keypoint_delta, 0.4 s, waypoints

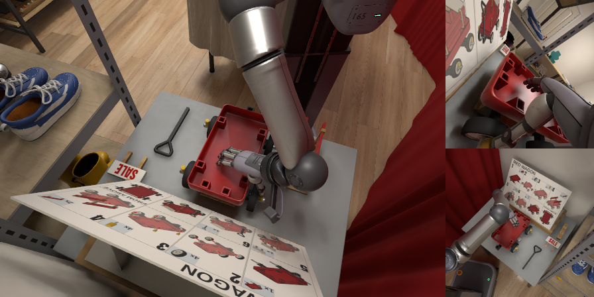R 39 563 256, -10 99 8, -79 -13 60, 81, tips 13 -23 96, 18 101 97, 3 102 98, -11 102 94. Base. Camera 653, 0 86 51, 100 0 0

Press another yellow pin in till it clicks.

R498523502500499499500499499t500499500i500500500m500500501r500500500 B500500500
